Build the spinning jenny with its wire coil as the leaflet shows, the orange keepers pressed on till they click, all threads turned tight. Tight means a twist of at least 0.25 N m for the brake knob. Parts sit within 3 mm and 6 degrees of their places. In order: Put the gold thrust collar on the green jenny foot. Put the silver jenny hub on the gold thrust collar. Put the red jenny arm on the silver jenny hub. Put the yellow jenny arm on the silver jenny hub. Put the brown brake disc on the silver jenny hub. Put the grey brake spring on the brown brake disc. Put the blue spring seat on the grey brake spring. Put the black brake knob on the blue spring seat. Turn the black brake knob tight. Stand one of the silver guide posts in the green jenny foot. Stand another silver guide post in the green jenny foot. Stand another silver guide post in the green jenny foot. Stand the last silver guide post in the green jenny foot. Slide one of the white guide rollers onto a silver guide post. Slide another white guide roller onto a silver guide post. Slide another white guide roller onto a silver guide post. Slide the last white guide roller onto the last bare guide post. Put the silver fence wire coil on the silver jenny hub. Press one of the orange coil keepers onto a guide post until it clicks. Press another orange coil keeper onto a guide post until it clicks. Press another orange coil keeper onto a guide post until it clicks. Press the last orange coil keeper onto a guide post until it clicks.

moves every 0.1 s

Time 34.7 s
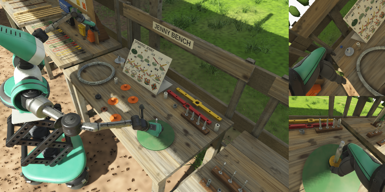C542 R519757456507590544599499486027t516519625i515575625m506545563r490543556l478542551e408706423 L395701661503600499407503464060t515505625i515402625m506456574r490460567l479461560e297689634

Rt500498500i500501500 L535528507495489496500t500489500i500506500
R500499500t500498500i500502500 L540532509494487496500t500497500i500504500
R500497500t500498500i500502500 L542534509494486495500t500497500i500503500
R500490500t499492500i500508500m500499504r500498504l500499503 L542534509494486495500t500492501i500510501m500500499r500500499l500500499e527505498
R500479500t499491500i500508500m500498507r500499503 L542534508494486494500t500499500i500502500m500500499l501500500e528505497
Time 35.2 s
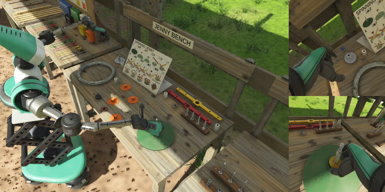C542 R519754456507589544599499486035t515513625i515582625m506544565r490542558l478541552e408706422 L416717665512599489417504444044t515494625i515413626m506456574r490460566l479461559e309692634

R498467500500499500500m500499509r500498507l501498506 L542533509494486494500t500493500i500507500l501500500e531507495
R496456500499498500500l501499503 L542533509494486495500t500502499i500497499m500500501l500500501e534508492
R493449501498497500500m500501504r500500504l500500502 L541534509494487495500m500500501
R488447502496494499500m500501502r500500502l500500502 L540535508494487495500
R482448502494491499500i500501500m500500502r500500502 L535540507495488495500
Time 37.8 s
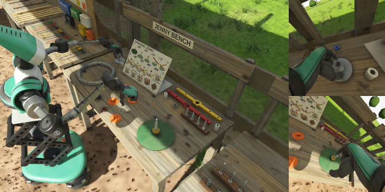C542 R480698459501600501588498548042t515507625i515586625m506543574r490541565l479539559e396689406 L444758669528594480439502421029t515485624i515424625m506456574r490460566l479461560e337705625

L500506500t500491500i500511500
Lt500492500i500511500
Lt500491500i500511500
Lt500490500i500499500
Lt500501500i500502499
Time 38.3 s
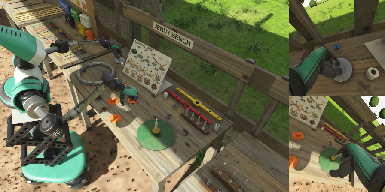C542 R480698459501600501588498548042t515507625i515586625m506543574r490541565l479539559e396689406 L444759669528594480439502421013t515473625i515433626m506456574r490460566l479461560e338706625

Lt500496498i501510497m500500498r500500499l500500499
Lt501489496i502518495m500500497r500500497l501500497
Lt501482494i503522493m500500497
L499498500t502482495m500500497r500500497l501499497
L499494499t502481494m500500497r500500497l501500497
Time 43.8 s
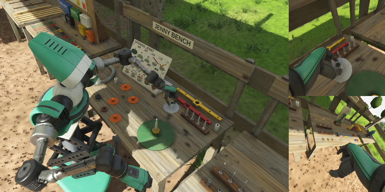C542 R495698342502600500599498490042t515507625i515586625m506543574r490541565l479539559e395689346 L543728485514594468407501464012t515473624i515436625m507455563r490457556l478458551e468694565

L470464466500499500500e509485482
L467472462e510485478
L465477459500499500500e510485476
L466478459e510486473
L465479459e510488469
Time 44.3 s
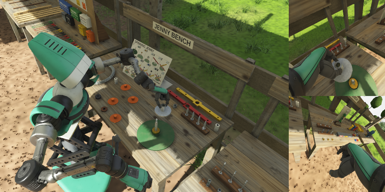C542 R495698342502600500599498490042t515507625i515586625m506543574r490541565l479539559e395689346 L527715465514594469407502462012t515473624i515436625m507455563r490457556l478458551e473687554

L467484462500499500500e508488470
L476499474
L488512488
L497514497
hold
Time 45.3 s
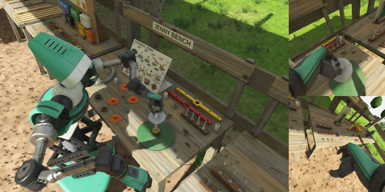C542 R495698342502600500599498490042t515507625i515586625m506543574r490541565l479539559e395689346 L519718455515594469408502462012t515473624i515436625m507455563r490457556l478458551e475686545

L498508501498500499500
L498512501
L499511500
L499513500
L499515500
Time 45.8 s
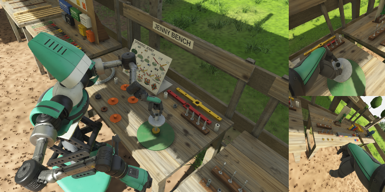C542 R495698342502600500599498490042t515507625i515586625m506543574r490541565l479539559e395689346 L519724455515593467408502462012t515473624i515436625m507455563r490457556l478458551e475690546

L499519501e500506502
L499521501e500507502
L499526501e500510501
L499530501e500513501
L499530501e500513500
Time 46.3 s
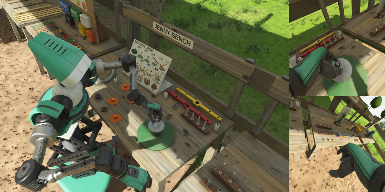C542 R495698342502600500599498490042t515507625i515586625m506543574r490541565l479539559e395689346 L518739455515593467408501462012t515473624i515436625m507455563r490457556l478458551e475695546

L499527500e500512500
L500518500e500508499
L499511500e500505500
L499504501e500502500
hold
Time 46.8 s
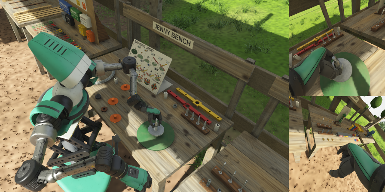C542 R495698342502600500599498490042t515507625i515586625m506543574r490541565l479539559e395689346 L518747455515593467408502462012t515473624i515436625m507455563r490457556l478458551e475699546

hold
L499500500t503485496i503515496
L499499500t501495499i501505499
Lt500501500i500499500
hold
L500498500t500502500i500499500
L499497502t500502500i500498500
L495495511t500506500i500494500m500500502r500501501l500501501
L492495521t500510500i500488500m500501506r500501502
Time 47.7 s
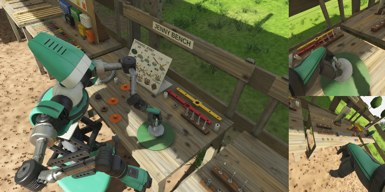C542 R494698342502600500599498490042t515507625i515586625m506543574r490541565l479539559e395689346 L518746457515593467408502462019t515477624i515432626m507455563r490457556l478458551e475698548

L495496531t500515500i500484500m500502507r500502506l501502505
L502498536499499499500t500513500i500485500m500501507r500501504l501501504e486497535
L517501540498497499500m500500505r500503504l501502504
L530504540496496498500m500500504r500501505l501502503
L538506541496495498500
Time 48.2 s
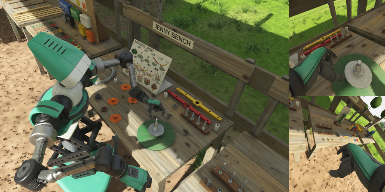C542 R494698342502600500599498490042t515507625i515586625m506543574r490541565l479539559e395689346 L523745474518592465409502458043t515493624i515413626m507457573r491461563l479462557e468699563

L539506541496495498500l500500502
L539506541496495498500e487501519
L538506541496495497500e489500515
L539505541496495497500r500500501l500499501
L539506541496495497500
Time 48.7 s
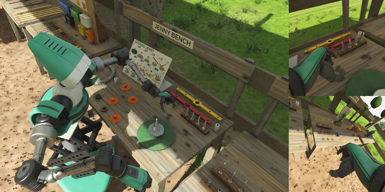C542 R494698342502600500599498490042t515507625i515586625m506543574r490541565l479539559e395689346 L543749495525588460413502451044t515494624i515413626m507457574r491460566l479462559e462700573

L539506540496495497500
L538506540496495497500
L538506541496495497500e498502502
L539506541496495497500e501501499
L538509539496495497500e504503495
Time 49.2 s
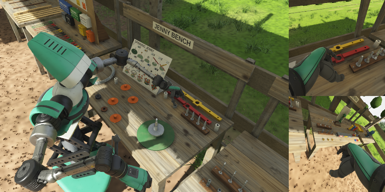C542 R494698342502600500599498490042t515507625i515586625m506543574r490541565l479539559e395689346 L563752515532584457418502444044t515494624i515413626m507457574r491460566l479461559e460702575

L534513535496495498500
L523518524
L511522511499498499500
L503516502
L500506499
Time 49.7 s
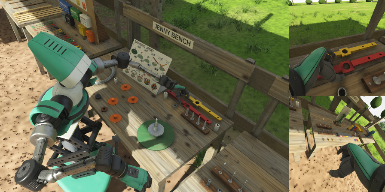C542 R495698342502600500599498490042t515507625i515586625m506543574r490541565l479539559e395689346 L573761526536582455420501440044t515494624i515413626m507457574r491460566l479461559e462706572

hold
hold
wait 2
L500500499
hold
L501500499
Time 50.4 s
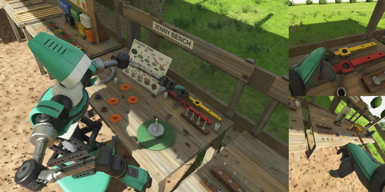C542 R494698342502600500599498490042t515507625i515586625m506543574r490541565l479539559e395689346 L573761525536582455421502439044t515494624i515413626m507457574r491460566l479461559e462706571

hold
hold
hold
L497507502t500496500i500502500
L496514503t500491500i500508500
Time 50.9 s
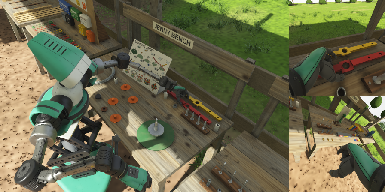C542 R494698342502600500599498490042t515507625i515586625m506543574r490541565l479539559e395689346 L573761525536582455421502439043t515493624i515413626m507457574r491460566l479461559e462706571

L496516502t500488500i500511500
L499511501t500489500i500511500
L499506500t500491500i500512500
L500502500t500492500i500513500
Lt500492500i500513500
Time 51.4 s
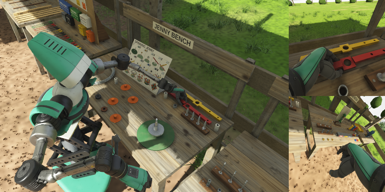C542 R494698342502600500599498490042t515507625i515586625m506543574r490541565l479539559e395689346 L572767526536582455421502439018t515478624i515431626m507457574r491460566l479461559e462708571

Lt500491500i500507499
Lt500499500
Lt501497499i502509497m500500499r500500499l500500499
Lt501488496i503518494m500500497r500500497l500500497
Lt502479493i504524491l501500497
Li504521492m500500497r500500497
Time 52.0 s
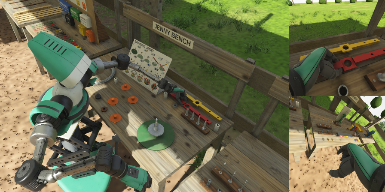C542 R495698342502600500599498490042t515507625i515586625m506543574r490541565l479539559e395689346 L573767526536582455421502439010t515473624i515439625m507457572r491460564l479461557e462708571

Lt502477493i504522492m500500497r500500497l501499498
L500497500m500500497l500500498
L500493500m500500497r499500497l500500498
L500482500m500500497r499500497l500500498
L500467500e498486506
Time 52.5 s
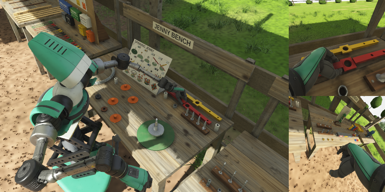C542 R495698342502600500599498490042t515507625i515586625m506543574r490541565l479539559e395689346 L573765526536582455421502439010t515473624i516439625m507457567r490460560l479460554e462708572

L499451500t502477492m500500497r500499497l500499498e498480507
L497441498499500500500e497479507
L493437495e496480507
L488441488m500499498r500499499l500499499e496482506
L479449479e496485506
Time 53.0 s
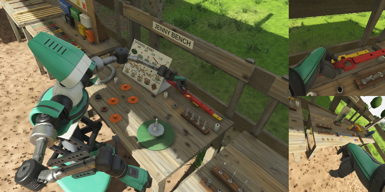C542 R495698342502600500599498490042t515507625i515586625m506543574r490541565l479539559e395689346 L570738524536582455421501439010t515473624i516439626m507456564r490459557l479459552e460698575

L471458470e496488505
L464470463i503523491m500499500r500498499e496492504
L460480459e498494502
L458488458e501495499
L458492456e505496494
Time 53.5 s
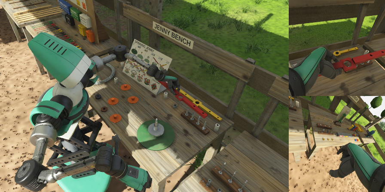C542 R494698342502600500599498490042t515507625i515586625m506543574r490541565l479539559e395689346 L551724504536582456421501439010t515472624i515438626m507455563r490457556l478459551e459694576

L458491456e506496493
L457492456e509496489
L457492456e512496485
L458491455e514493481
L457491455
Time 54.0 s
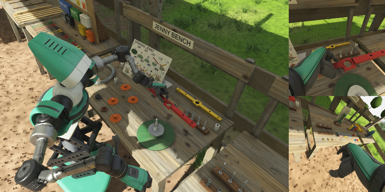C542 R495698342502600500599498490042t515507625i515586625m506543574r490541565l479539559e395689346 L530721482536582456421501439010t515472624i515438626m507455563r490457556l478459551e464691570

L457492456
L458494457
L461498460e516494468
L472509471
L485517485
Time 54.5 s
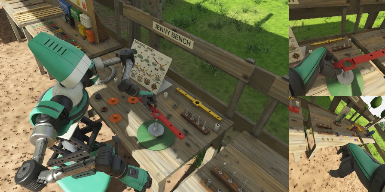C542 R495698342502600500599498490042t515507625i515586625m506543574r490541565l479539559e395689346 L513720464536582456421502439010t515472624i515438626m507455563r490457556l478459551e472689555

L495516496
hold
L499499501499500499500
hold
hold
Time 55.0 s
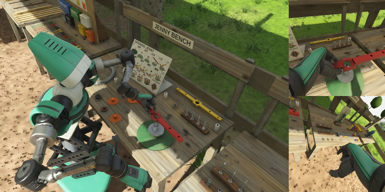C542 R495698342502600500599498490042t515507625i515586625m506543574r490541565l479539559e395689346 L511725463536582455421501439010t515472624i515438626m507455563r490457556l478459551e473691554

L501506500501500498500
L502514500502500497500t504478493
L502521499504500499500
L502523498504500502500e503505492
L502523498505500504500e503504491
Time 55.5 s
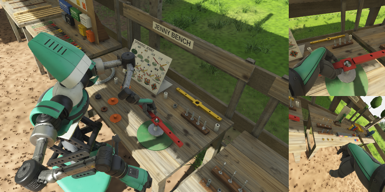C542 R495698342502600500599498490042t515507625i515586625m506543574r490541565l479539559e395689346 L513734463535585460421505439011t515472624i515438626m507455563r490457556l478459551e474693552

L501518498504500503500e503504492
L500509499e501503495
L499503500
hold
L499499501500500500500
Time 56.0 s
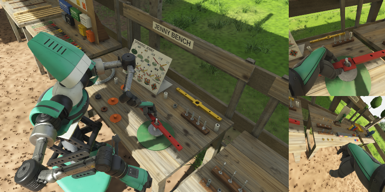C542 R495698342502600500599498490042t515507625i515586625m506543574r490541565l479539559e395689346 L513738462533587463421505439011t515472624i515438626m507455563r490457556l478459551e474694549

hold
hold
L499500500500500501500
L499502501501500502500
L500504501
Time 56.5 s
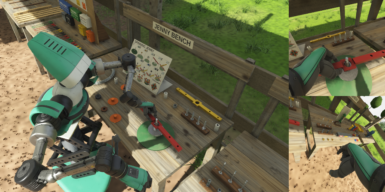C542 R495698342502600500599498490042t515507625i515586625m506543574r490541565l479539559e395689346 L513740463531588465420504440011t515472624i515438626m507455563r490457556l478459551e475695549

L500504501
L499502501
L497500502
L497499503499500499500
L497500503498500498500
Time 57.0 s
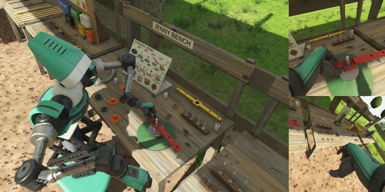C542 R495698342502600500599498490042t515507625i515586625m506543574r490541565l479539559e395689346 L513741463532588465420504440011t515472624i515438626m507455563r490457556l478459551e474696550

L498502503495500496500
L498505503493500495500
L498507502493500495500
L498508501494500495500
L499510500
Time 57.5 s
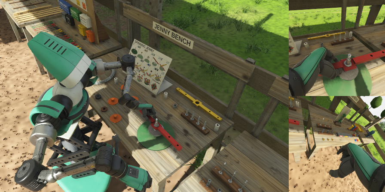C542 R495698342502600500599498490042t515507625i515586625m506543574r490541565l479539559e395689346 L512744464538582457421504439011t515472624i515438626m507455563r490457556l478459551e473699553

L499513500498500498500e500505500
L499514500e500504499
L499513500498500499500e500505500
L499509501498500499500
L499507501498500499500
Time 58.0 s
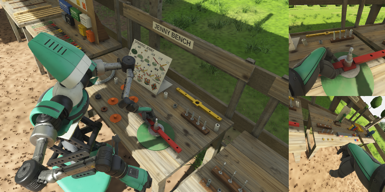C542 R495698342502600500599498490042t515507625i515586625m506543574r490541565l479539559e395689346 L512752464539580455421504439011t515472624i515438626m507455563r490457556l478459551e473702553

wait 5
L499498501
hold
hold
hold
Lt502488497i502512496
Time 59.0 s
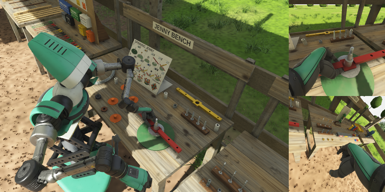C542 R495698342502600500599498490042t515507625i515586625m506543574r490541565l479539559e395689346 L512752464539580455421504439011t515472624i515438626m507455563r490457556l478459551e473702554

Lt501500500i500501500
Lt500501500i500499500
Lt500501500i500499500
L499498500t500501500i500498500
L500496501t500502500i500498500
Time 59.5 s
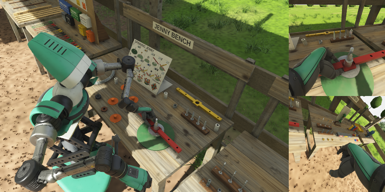C542 R494698342502600500599498490042t515507625i515586625m506543574r490541565l479539559e395689346 L512752464540580454421504439014t515475624i515436626m507455563r490457556l478459551e473702554

L503486503t500508500i500490499m500502503r500502504l500501501
L509478508t500512500i500486499m500501503r500501503l501502505
L522482520t500515500i500483500m500502508r500502507l500501504
L535492531501500501500t500514500i500485500m499501507l500501503e488491525
L542499538t500508500i500491500m499500506r499500504l500500502e485493528
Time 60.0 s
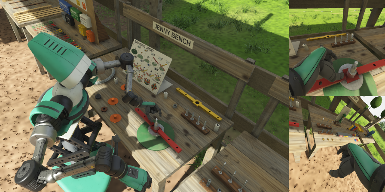C542 R494698342502600500599498490042t515507625i515586625m506543574r490541565l479539559e395689346 L520745471539580455421504439039t515491624i515417626m507457570r490459563l478460555e470699561

L544500539t500503500m500499503r500500502e485496525
L544501539m500499502r500500502l500500502e486499522
L544501539500499501500e489499517
L543501538l500500502e491499513
L544501538r500500501e493499510
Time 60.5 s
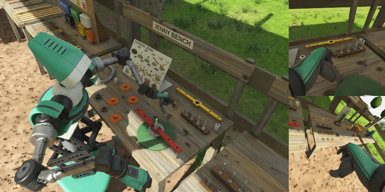C542 R494698342502600500599498490042t515507625i515586625m506543574r490541565l479539559e395689346 L543746490538581455421503439044t515494624i515413625m506456574r490459565l478461558e464698571

L543501538500500500500
L543501539l501500501
L543500538500500501500
L543501538
L543501538e507498491
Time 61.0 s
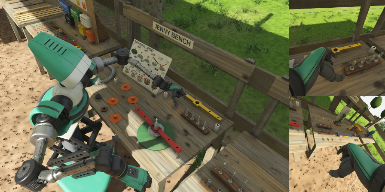C542 R494698342502600500599498490042t515507625i515586625m506543574r490541565l479539559e395689346 L565746509537581455421502439044t515494624i515413625m506456574r490459566l479461559e463698572

L543502537501499500500
L544501537501499500500
L542505536500499501500
L538515533
L531527527
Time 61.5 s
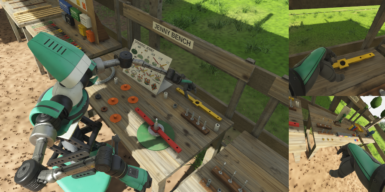C542 R494698342502600500599498490042t515507625i515586625m506543574r490541565l479539559e395689346 L586749528536582455421501438044t515494624i515413625m506456574r490459566l479461559e469700562

L519533516
L508530506
L501519499501500500500
L500507499
hold
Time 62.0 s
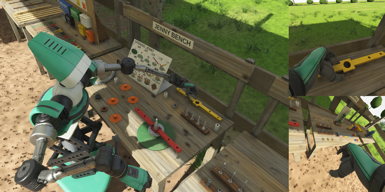C542 R494698342502600500599498490042t515507625i515586625m506543574r490541565l479539559e395689346 L591761532536582456421501438044t515494624i515413625m506456574r490459566l479461559e472706555

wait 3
L500500499
hold
L500500499
hold
hold
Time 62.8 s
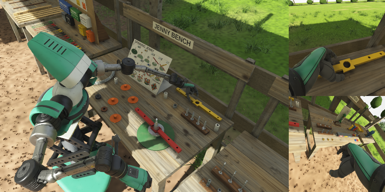C542 R494698342502600500599498490042t515507625i515586625m506543574r490541565l479539559e395689346 L591761532536582456421501438044t515494624i515413625m506456574r490459566l479461559e472706554

hold
L499508500t500495500i500505500
L499515500t500490500i500511500
L499517500t500489500i500512500
L500511500t500490500i500512500
Lt500491500i500512500
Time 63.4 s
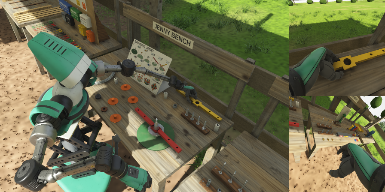C542 R495698342502600500599498490042t515507625i515586625m506543574r490541565l479539559e395689346 L591767532536582456421501438027t515483625i515426626m506456574r490459566l479461559e472709553

Lt500491500i500512500
Lt500490500
L500500500t500489500i500501500
Lt500499499i500505498
Lt501494497i502513496m500500498r500500498l500500498
